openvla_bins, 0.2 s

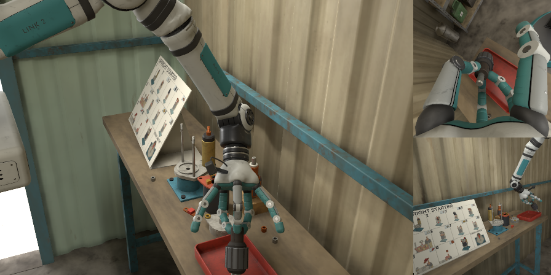R 66 199 943, -1 96 -29, 1 29 96, 21, tips 0 -18 144, 90 -29 145, 11 15 144, -12 16 144, -89 -29 145. Camera 757, 0 -89 -45

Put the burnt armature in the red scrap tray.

128 138 135 124 128 128 10 128 128 128 128 128 128 128 128 128 128 128 128 128 128 128
